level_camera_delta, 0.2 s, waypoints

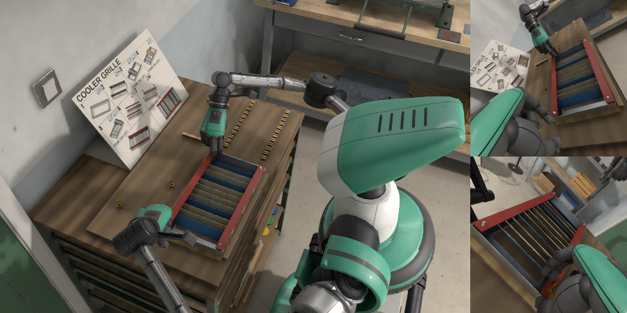R -41 997 912, 0 100 0, -21 0 -98, 32, tips 15 23 124, 24 70 125, 6 70 125, -10 40 66, -21 39 60. L -156 879 512, 2 100 5, -8 6 -100, 12, tips 15 -28 124, 15 -66 126, 7 -44 74, -10 -40 66, -21 -39 60. Base. Camera 1080, 1 75 66, 100 -1 0

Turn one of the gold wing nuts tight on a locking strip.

R478507508500494500499t500500500i500500500m500500501r500500500l500500500 L500500500500500500501t500500500i500500500m500500500r500500500l500500500 B500500500
